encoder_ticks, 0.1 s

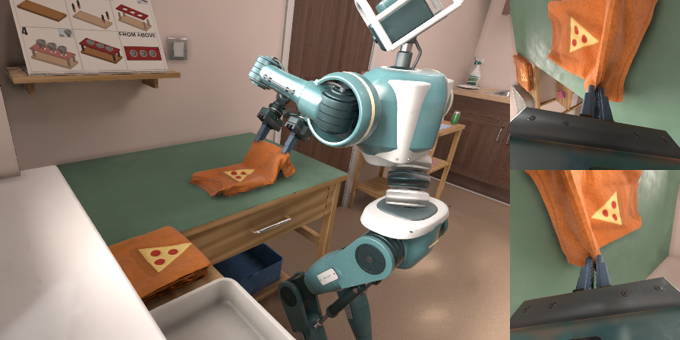R joints 83 19 -93 75 110 -55 -134, 526 48 105, -2 59 -80, -1 80 59, 6. L joints 100 -3 -114 91 101 -102 90, 375 43 104, 0 60 -80, 1 -80 -60, 4. Torso joints 351. Base. Camera -426 892 516, 69 -61 -39, -64 -77 7
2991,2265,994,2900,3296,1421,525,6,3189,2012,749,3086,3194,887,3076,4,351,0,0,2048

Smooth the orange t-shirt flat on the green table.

2966,2274,1019,2900,3316,1444,494,5,3206,1984,713,3071,3220,872,3070,0,351,0,0,2048
